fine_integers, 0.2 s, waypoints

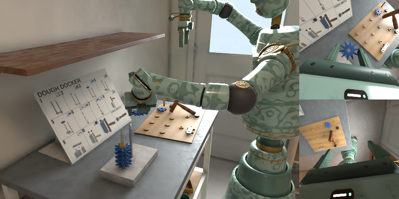R 495 -120 361, 0 0 -100, 0 -100 0, 110. L 535 430 169, 34 -54 -77, -85 -53 0, 55. Base. Camera 179 1216 552, 34 -87 -36, -93 -36 -1
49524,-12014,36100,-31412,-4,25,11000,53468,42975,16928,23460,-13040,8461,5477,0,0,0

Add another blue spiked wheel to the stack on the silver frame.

49521,-12016,36106,-31416,-4,13,11000,52950,48117,18856,24508,-11624,8830,4661,-5,0,0
